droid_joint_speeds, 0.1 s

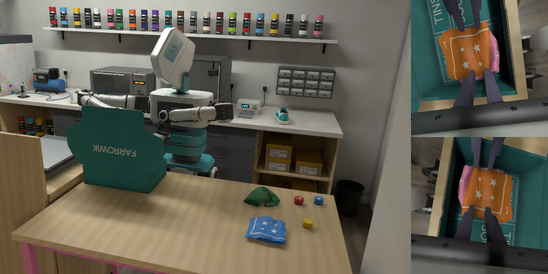R joints 105 69 -107 136 -86 59 -28, 351 -154 78, 14 41 -90, 99 2 16, 24. L joints 105 16 -100 121 -93 69 16, 342 -38 80, 17 -21 -96, -99 -2 -17, 20. Torso joints 327. Base. Camera 1747 619 747, -91 -25 -32, -28 96 4

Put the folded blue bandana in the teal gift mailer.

[0.19, -0.01, 0.24, -0.15, 0.51, 0.32, -0.15, 0.77, 0.10, 0.26, 0.22, 0.04, 0.33, 0.08, -0.22, 0.77, 0.000, 0.000, 0.000, 0.00]
